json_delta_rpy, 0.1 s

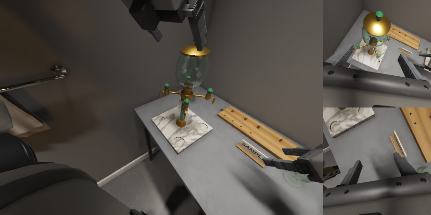R 385 -225 185, 35 35 -87, 71 -70 0, 78. L 393 126 456, 68 -20 -71, -29 -96 -1, 110. Base. Head 25 43. Camera 115 35 509, 66 31 -68, 42 -91 0

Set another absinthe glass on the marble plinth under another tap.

{"left": {"position": {"x": -0.7, "y": -0.4, "z": -0.1}}, "base": {"forward": 0.0, "left": 0.0, "turn_left": -3.5}}
